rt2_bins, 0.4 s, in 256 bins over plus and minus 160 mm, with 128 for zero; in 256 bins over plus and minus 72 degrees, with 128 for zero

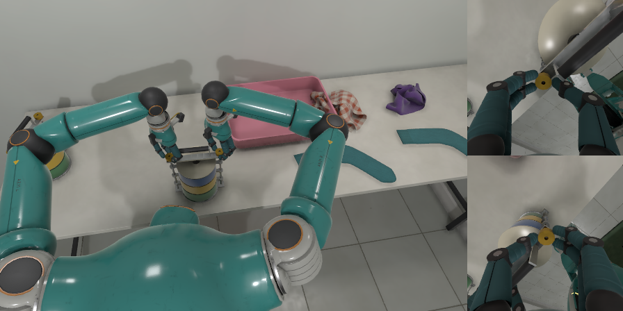R 436 -143 207, 0 -1 -100, -77 -64 1, 21, tips 0 -19 145, 12 20 147, -12 19 146. L 437 11 208, 1 -2 -100, -77 -64 0, 22, tips 0 19 145, 12 -19 146, -12 -21 146. Base. Camera -156 -99 987, 58 -9 -81, -15 -99 0

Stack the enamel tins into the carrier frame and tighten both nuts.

0 128 128 128 128 129 149 249 128 134 126 128 123 126 128 123 127 128 128 128 128 129 150 249 128 123 126 128 132 127 128 132 127 128 128 128
